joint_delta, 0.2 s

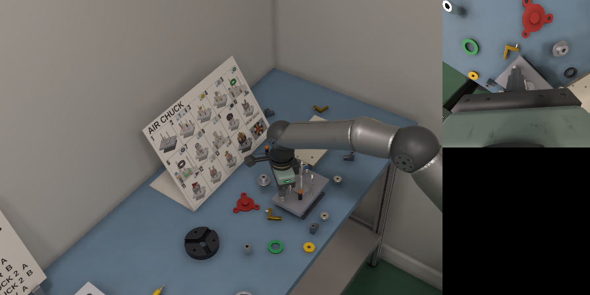R joints -21 43 -2 75 2 62 -50, 625 217 87, 0 1 -100, 94 -35 0, 0. Torso joints 495. Base. Camera -197 790 1256, 64 -31 -70, -51 -85 -9

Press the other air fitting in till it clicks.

R500511500502500489500501 B500500500
